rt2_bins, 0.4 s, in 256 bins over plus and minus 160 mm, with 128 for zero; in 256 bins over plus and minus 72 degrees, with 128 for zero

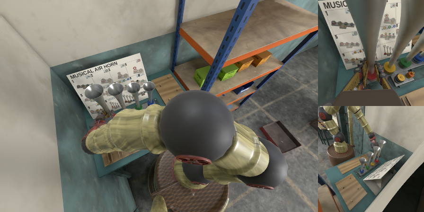R 459 293 130, 77 -15 -62, -20 -98 -1, 20. Camera 35 168 783, 47 -20 -86, -39 -92 0

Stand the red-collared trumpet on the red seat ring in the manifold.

0 129 128 128 128 128 128 138
